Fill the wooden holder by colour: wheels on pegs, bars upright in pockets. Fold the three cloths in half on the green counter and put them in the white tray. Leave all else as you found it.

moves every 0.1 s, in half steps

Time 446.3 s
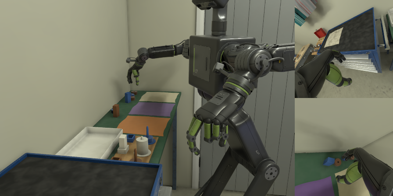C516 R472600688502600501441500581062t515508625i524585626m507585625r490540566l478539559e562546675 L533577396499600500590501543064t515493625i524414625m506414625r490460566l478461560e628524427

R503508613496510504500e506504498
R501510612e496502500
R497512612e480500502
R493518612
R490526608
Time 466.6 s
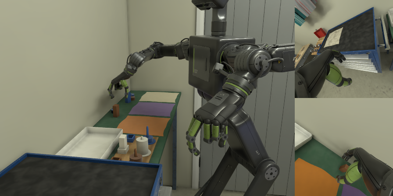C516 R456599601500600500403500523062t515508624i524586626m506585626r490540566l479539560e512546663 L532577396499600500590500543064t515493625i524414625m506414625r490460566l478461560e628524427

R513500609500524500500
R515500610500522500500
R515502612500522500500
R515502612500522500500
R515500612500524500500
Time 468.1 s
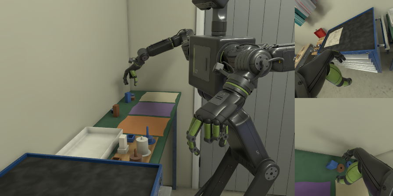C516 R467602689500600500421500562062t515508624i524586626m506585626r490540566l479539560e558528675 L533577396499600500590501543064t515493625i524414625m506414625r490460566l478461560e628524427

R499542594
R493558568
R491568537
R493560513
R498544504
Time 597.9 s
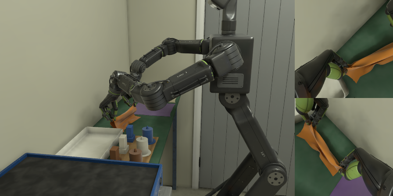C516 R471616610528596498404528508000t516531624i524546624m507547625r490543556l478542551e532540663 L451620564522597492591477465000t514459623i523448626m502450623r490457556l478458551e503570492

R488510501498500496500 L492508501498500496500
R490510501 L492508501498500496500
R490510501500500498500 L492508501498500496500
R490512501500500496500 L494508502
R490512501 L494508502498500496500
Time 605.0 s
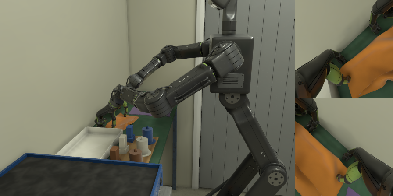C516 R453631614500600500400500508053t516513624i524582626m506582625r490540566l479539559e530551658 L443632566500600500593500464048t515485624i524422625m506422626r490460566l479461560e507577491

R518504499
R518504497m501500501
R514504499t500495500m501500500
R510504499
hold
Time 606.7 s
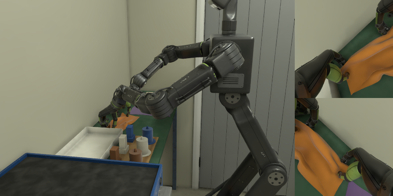C516 R459631613500600500400500508029t515524624i524567626m506568625r490540566l479539559e532551661 L446632565500600500593500464021t515473624i524436625m506438626r490460566l479461560e508578489

R512506499t500504500i500493500m500495500 L510504495t500497500i500505500m500506500
R512506501t500505500i500493499m500495500 L510504495t500497501i500505500m500506500
R512506501t500505500i500492499m500494500 L508506495t499497501i500506500m500506500
R514506499t500505500i500497499m500494500 L508506495t499497501i500506500m500506500
R514506499t499505500m500495500 L510506495t499496500i500506500m500507499
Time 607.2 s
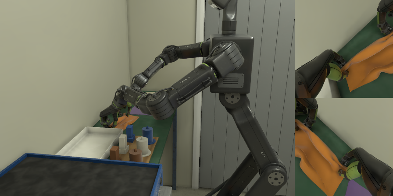C516 R460631613500600500400500508015t516530624i524560625m506561626r490540566l479539559e533551662 L447632564500600500593500464008t515467625i524444626m507445627r490460566l479461560e508578488

R512506499t499505500m500494500 L510506495t500495500i500506500m500508499
R512506499t499504500m500494499 L510506495t500494500i500507499m500504498
R512506499t499505500m500493499 Lt500493500i500508498
R512506499t499506500m500492499 Lt500493499i499505498
R512506499t499506500m500497499 Lt500491497i497507498m499506498
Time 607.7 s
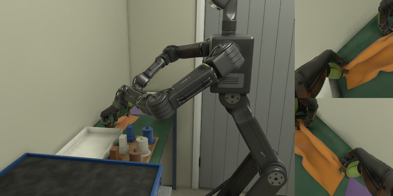C516 R462630613500600500400500508010t515535625i524562625m507558628r490540566l479539559e534551663 L448632564500600500593501464001t515463625i526447626m507447626r490460566l479461560e509579487

R510506499t500507499 L504506496500500500500t502477491i495514495m498513494r500500498l500500498
Rt500508499 Lt505464482i493521491m498519490r500500497
Rm499495498 Lt506461478i493523489m498520487l501500497
Rt501518494i498492498m499488495r500500499l500500499 Lt506462479m499518488r500500497
R506506500t504532485i497484495m498481491r500500497l501500497 Lr500500497l501500497
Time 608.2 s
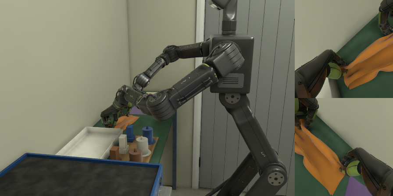C516 R462630613500600500400500508004t514541625i524561625m507559627r490540566l478539559e534551663 L448632564499600501593501464000t514460624i524448626m506451625r491460562l480461557e509579486

R506504500t506540477i496479492m498476487
Rr500500497 Li493522489r500500497l500500498
Rr500500497l501501497 Ll500500498
Rt506535479 Lr499500497l500500498
Rr500500497 Ll500499498
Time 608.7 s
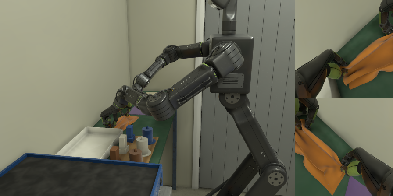C516 R462630612500600500400500508001t514543624i522560625m506559627r490540561l479540555e534551663 L448632564499600501593501464000t515460624i525449626m507451625r490460559l479461553e509579486

Rm499476487r500500497l500500498 Lr500499498l500499498
Rl500500498
Rr500501497l500500498 Ll500499499
Rl500501498 Lr499499499
hold
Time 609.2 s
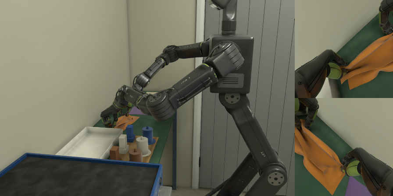C516 R462630613500600500400500508001t514543624i522560625m506559627r491541557l479540552e534551664 L448632564499600501593501464000t515460624i525449626m507451625r490459557l478459551e509579486

Rr499501499 Lr499499499l500499499
Rl500501499 Lr500498499
Rr499502499
hold
R506502500 L504502496
R506496500 L504496496
R506486500500498500500r500501500 L504486496498498500500
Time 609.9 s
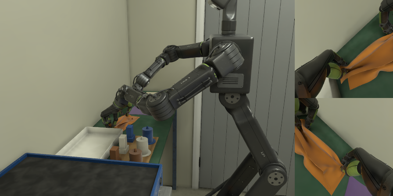C516 R463630613500600500400500508001t514543624i522560625m506558627r490542556l478542551e534551664 L449632564500600501593500464000t515460624i525449626m507451625r490457556l478458551e509579486

R502472500 L504472496498496500500
R500458500500496500500t506536479 L502458498500496500500
R498448500 L504448498500496500500
R496444498500494500500 L504444496500496500500
R494442498502494500500e498464502 L504442496500494500500
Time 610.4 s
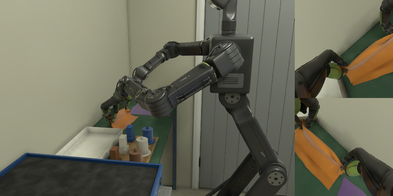C516 R462618612500600500400500504001t514543624i522560625m506558627r490543556l478542551e535545666 L449620563500600500595501469000t515460624i525449626m507451625r490457556l478458551e507575485

R494442500502494500500e498462500 L504442496498494500500
R494442498500494500500 L506440496498494498500
R494446500 L506444496500496498500
R494452500500496500500 L506450496500496500500
R494460498500496500500 L506460496500496500500
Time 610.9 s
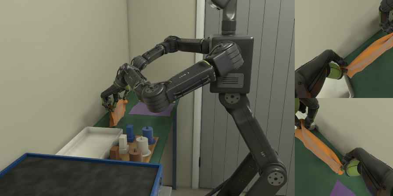C516 R460604612500600500400500499001t514543624i522560625m506558627r490543556l478542551e536537667 L450606562500600500596500473000t515460624i525449626m507451625r490457556l478458551e504570485

R496470498500496500500 L504468496
R498478498 L504478496498498500500
R500488500
L502496500
hold
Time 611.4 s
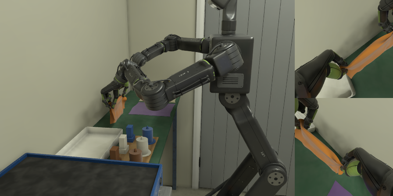C516 R459601612500600500400500498001t514543624i522560625m506558627r490543556l478542551e536535667 L450603562500600499597499475000t515460624i525449626m507451625r490457556l478458551e504568486

hold
hold
hold
hold
hold
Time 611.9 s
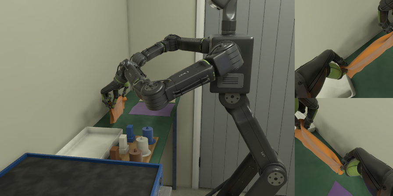C516 R459601612500600500400500498001t514543624i522560625m506558627r490543556l478542551e536535667 L450603562500600499597499475000t515460624i525449626m507451625r490457556l478458551e504568486

hold
hold
hold
hold
hold
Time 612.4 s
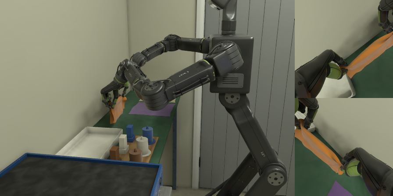C516 R459601612500600500400500498001t514543624i522560625m506558627r490543556l478542551e536535667 L450603562500600499597499475000t515460624i525449626m507451625r490457556l478458551e504568486

hold
hold
hold
hold
hold
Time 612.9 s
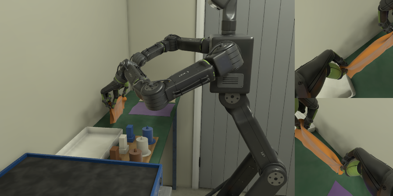C516 R459601612500600500400500498001t514543624i522560625m506558627r490543556l478542551e536535667 L450603562500600499597499475000t515460624i525449626m507451625r490457556l478458551e504568486

hold
hold
hold
hold
R508486477 L506496476502500500500e504494478
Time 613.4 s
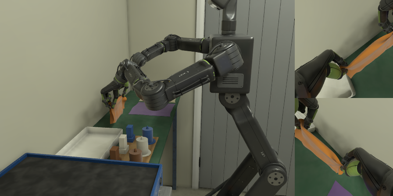C516 R459601612500600500400500498001t514543624i522560625m506558627r490543556l478542551e536535667 L450603562500600499597499475000t515460624i525449626m507451625r490457556l478458551e504568486

R514474455 L508494454e511492457
R515470443 L509494442
R513472443e476482470 L509496442
R511478443e475484466 L508496444
R509482442e475486462 L508494444
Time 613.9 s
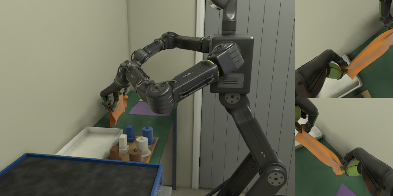C516 R462594597500600500400500498001t514543624i522560625m506558627r490543556l478542551e531531660 L452602547500600500597500475000t515460624i525449626m507451625r490457556l478458551e508567473

R507486442e473494460 L508494446500500500500
R506488444 L510496449
R505490464 L507494468
hold
hold
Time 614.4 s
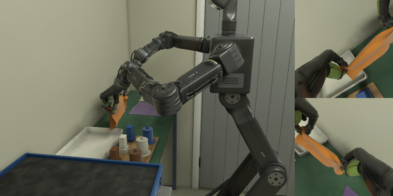C516 R463593587500600500400500498001t514543624i522560625m506558627r490543556l478542551e526530653 L453602538500600500597500475000t514460624i525449626m507451625r490457556l478458551e513565464

hold
hold
hold
R504496502
hold
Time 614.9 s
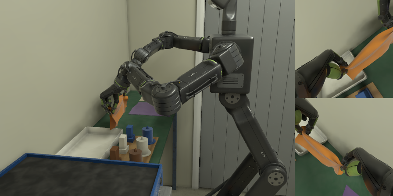C516 R463593588500600500400500498001t514543624i522560625m506558627r490543556l478542551e527530653 L453602539500600500597500475000t514460624i525449626m507451625r490457556l478458551e512565464

hold
hold
hold
B500506500
B500516500
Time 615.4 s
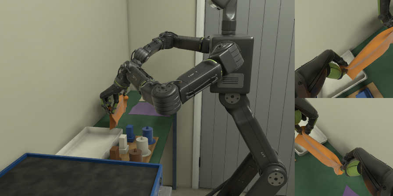C516 R463593587500600499400500498001t514543624i522560625m506558627r490543556l478542551e526530653 L453601538500600500597500475000t514460624i525449626m507451625r490457556l478458551e512565464

L502498498502500500500 B500528500
B500538500
B500547500
B500553500
B500556500
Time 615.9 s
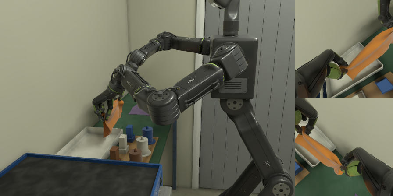C516 R458593563500600500400500498001t514543624i522560625m506558627r490543556l478542551e522530632 L449602514501600501597500475000t514460624i525449626m507451625r490457556l478458551e509565443

B500556500
B500555500
B500551500
B500545500
B500537500
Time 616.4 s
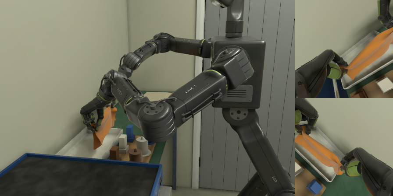C516 R453593536500600500400500498001t514543624i522560625m506558627r490543556l478542551e517530604 L443602487501600501597500475000t514460624i525449626m507451625r490457556l478458551e503565415

B500527500
B500515500
hold
hold
hold
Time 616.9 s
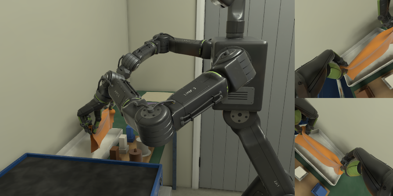C516 R452593532500600500400500498001t514543624i522560625m506558627r490543556l478542551e516530598 L443601483500600501597500475000t514460624i525449626m507451625r490457556l478458551e501566408

hold
hold
hold
hold
hold
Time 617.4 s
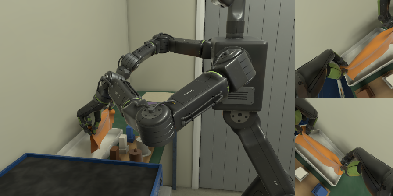C516 R452593531500600500400500498001t514543624i522560625m506558627r490543556l478542551e516530597 L442602482500600501597500475000t514460624i525449626m507451625r490457556l478458551e502565408

hold
R504500502
R504502500 L502500500
R502510500 L502506500
R502516500 L502512500
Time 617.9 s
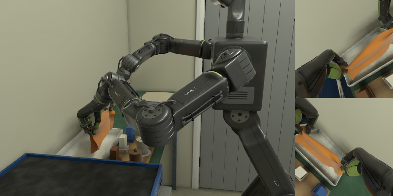C516 R452594531500600500400500498001t514543624i522560625m506558627r490543556l478542551e516531597 L442603482500600501597500475000t514460624i525449626m507451625r490457556l478458551e502566408

R502522502 L504518502
R502524504 L504520502
R502528504 L502520502
R500528502 L500520502
R500526502 L500522502
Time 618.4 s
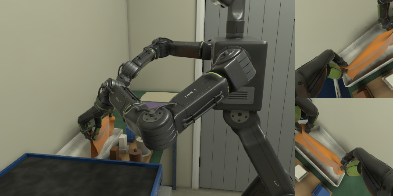C516 R451602531500600500400500498001t514543624i522560625m506558627r490543556l478542551e515535597 L442609483501600501597500475000t514460624i525449626m507451625r490457556l478458551e503568408

R498526502 L500522502
R496526504 L500520502
R494526504 L500520502
R490524503e495508492 L500520502
R486520505500500500500e495508488 L498520504498500498500
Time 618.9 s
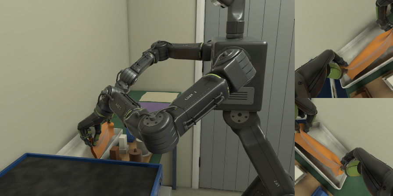C516 R449609532500600500400500498001t514543624i522560625m506558627r490543556l478542551e514539595 L442615483501600501597499475000t514460624i525449626m507451625r490457556l478458551e504571409

R481514507500500498500 L494518504498498496500
R475510508 L490516505498498496500
R477514506500498498500 L486514505498500496500
R479514506 L483508507498500496500
R479516506498500498500 L483506507498500496500
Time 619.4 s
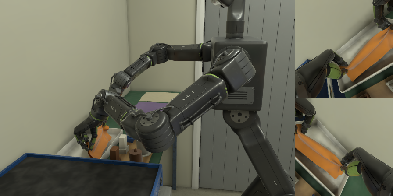C516 R442613534502600500400502497001t514543624i522560625m506558627r490543556l478542551e513542592 L438619484505600499597495475000t514460624i525449626m507451625r490457556l478458551e502572413

R482518505 L484508505498500496500
R484518505500500498500 L484510505500500496500
R484520505 L486512505498500496500
R486522505500500498500 L485514507498500496500
R488522505 L485514507498500496500
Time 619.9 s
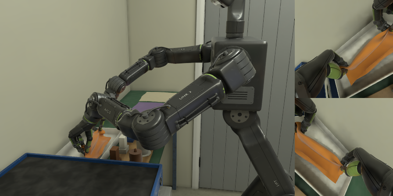C516 R437620535505600500400505497001t514543624i522560625m506558627r490543556l478542551e511546588 L433623485510600498596490476000t514459624i525449626m507451625r490457556l478458551e499573418

R486520505500498500500 L488514505498498496500
R488522505500498498500 L490514505
R490518503 L490514503500500498500
R492514503 L492512503500500496500
R494512504500500500500 L496508504
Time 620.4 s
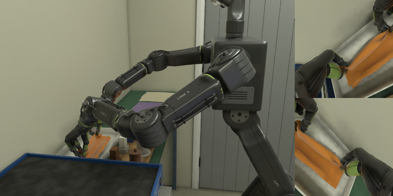C516 R434625536506600500400506496001t514543624i522560625m506558627r490543556l478542551e510550585 L430627486513599497596487476000t514459624i525449626m507451625r490457556l478458551e498573422

R496508502 L498504502498500500500
L500502500498500500500
hold
hold
R502498502t506535479 L502496502t506465480i493520490
Rt504523488i500490496m499487492r500499502l500499501 Lt504477489i496510496m499507494r500501502l500501501
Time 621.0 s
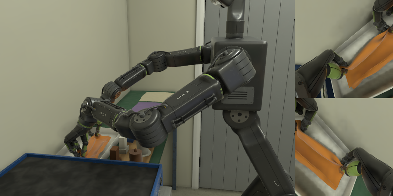C516 R433626536506600500400506496001t514543624i522560625m506558627r490543556l478542551e510551584 L429628486513599496596486476000t514459624i525449626m507451625r490457556l478458551e497574423

Rt501496498i501505499m500505497r500499503l501499503 L500496502t502504499i499490500m500487499r500502507l501502505
Rt500476501i501516501m500517499r500498508l501498507 L498496502t501523501i500479500m500474501r500502506l501502508
R502496500t500473501i501518501m500520500r500498507l500499505 L498496502502500502500t501528501i501473499m499475500r500501508l501502506
R502494502500500502500l500499503e498494496 L498496502i499479499m499480500l500501504
Rt500491500i500505500m500506500r500499503l500500502 L498496500500500502500t500510500i499490499m500492500r500501503l500500502
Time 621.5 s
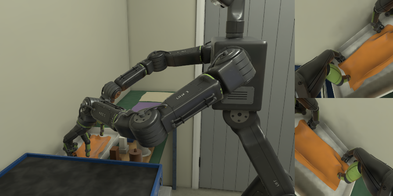C516 R433626536506600500400506496045t515517624i524577626m506578626r490540564l478539557e510550584 L428628486512599497596487476047t515485624i524422625m506423625r490460565l479461559e497574423

R502496502500500502500r500500502 L498494502500500502500t500502500r500500501
R502496500500500502500m500499500 L498494502
Ri500499500l500500502 L498494502500500502500
R502496502500500502500 L498496502
R502496502 L498496502502500502500
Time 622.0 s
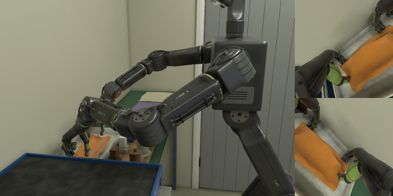C516 R432625536504600500400504496045t515516624i524577626m506577626r490540566l478539560e510550584 L427627486511599497596489476049t515485624i523421625m507421625r490460566l479461559e497573424

Rl501500500
hold
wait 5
R504484500t500489500i500512500m500512500 L504484502t500512500i500488500m500489500
R506468500t500483500i500518500m500517500 L504468502t500516500i500484500m500485500
R510450505 L508450503t500514500e490476495
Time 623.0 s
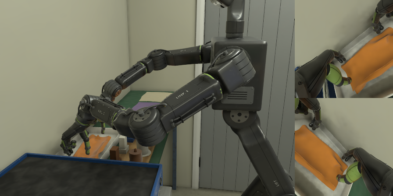C516 R433622536504600500400504496063t515508625i524587626m506587626r490540566l479539559e510548585 L426624487511599498597489476067t515494625i523412625m507412626r490460566l479461559e497572423

R515438509 L512440505i500494500
R525426514500502502500 L519426512500500502500
R535420519498504502500e517452539 L527420518500502502500
R546424530498506502500e524448548 L538424527502502502500
R557438541498508500500e534460557 L549434536502502502500
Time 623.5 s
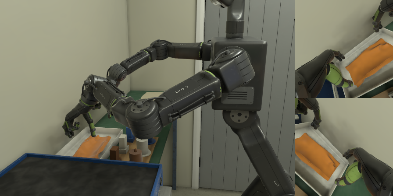C516 R440604540502600499400502499080t515499624i524594626m506594626r490540566l479539559e515536596 L432606490509600499597491476080t515501624i524406625m507406625r490460566l479461559e494566421

R566458549498508500500e541476563 L560454547502502502500
R570472556498506502500 L566468555502502504500
R574488558500506500500 L568486558502502502500
R574494560500508500500 L570494558502502502500
R574500560498508500500 L570500558502502502500
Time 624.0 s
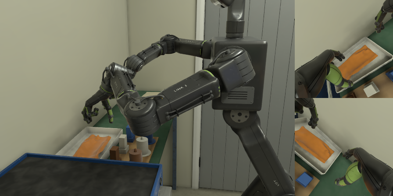C516 R458597554501600498400501506080t515499624i524594626m506594626r490540566l479539559e528533614 L448599505506600500596494474080t515501624i524406625m507406625r490460566l479461559e493566426

R572502560498506500500e566500555 L568502558504502502500
R572506558498506500500e572502554 L566506559504504502500
R572506558498508502500e576506550 L568508560502504502500e496514546
R572510560498508502500e581510546 L568510560502502502500e496512550
R570510560500506500500 L564508557504502502500
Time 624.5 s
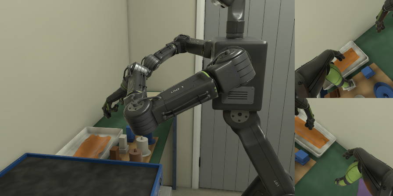C516 R475599569499600495401500512080t515499624i524594626m506594626r490540566l479539559e549534628 L464600519504600503596497471080t515501624i524406625m507406625r490460566l479461559e492571437

R562512551500506500500 L558512551502502502500
R553508542500506500500 L549510542502502502500
R538506529500504500500 L536506531
R526504520500502500500 L525504520502500502500
R515500509 L513502509
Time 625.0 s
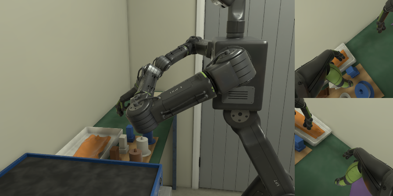C516 R489602582498600495401499517080t515499624i524594626m506594626r490540566l479539559e565537635 L477603532501600504595500470080t515501624i524406625m507406625r490460566l479461559e493574448

R506498500 L506500500
hold
hold
hold
hold
R500498496 L500498494
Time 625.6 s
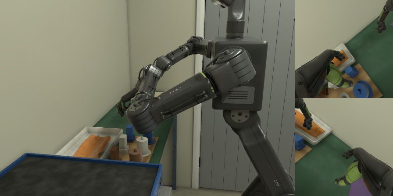C516 R489602582499600495401500517080t515499624i524594626m506594626r490540566l479539559e566537635 L478604533501600505595500470080t515501624i524406625m507406625r490460566l479461559e493575448

hold
hold
R500496496
hold
hold
